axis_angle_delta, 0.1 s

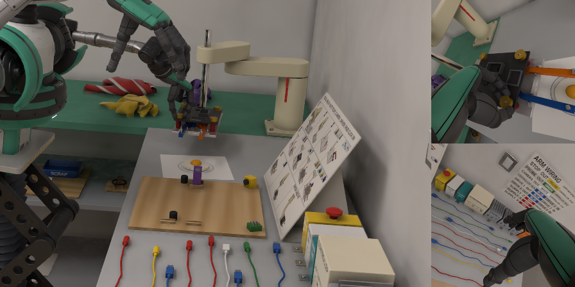R 393 -472 456, 0 0 -100, 100 0 0, 96, tips 15 -12 123, 21 106 124, 4 106 125, -13 107 122, -28 104 102. L 363 428 130, -1 1 -100, -75 -66 0, 16, tips 16 -31 124, 23 -62 125, 7 -62 125, -10 -41 57, -21 -41 52. Base. Camera 566 -1638 713, -4 95 -31, 99 7 8

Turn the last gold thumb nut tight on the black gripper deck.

right position: 0.1 0.0 -0.1; thumb: 0.0 0.0 0.0; index: 0.0 0.0 0.0; middle: 0.0 0.0 0.0; ring: 0.0 0.0 0.0; little: 0.0 0.0 0.0
left position: 0.0 0.0 0.1; rotation: -0.02 -0.02 -1.00 22.0; gripper: 0.1; thumb: -0.1 -1.2 -0.4; index: 0.0 0.5 -0.1; middle: 0.0 0.6 -0.3; ring: -0.1 -0.1 -0.1; little: 0.0 0.0 0.0
base: 0.0 0.0 0.0
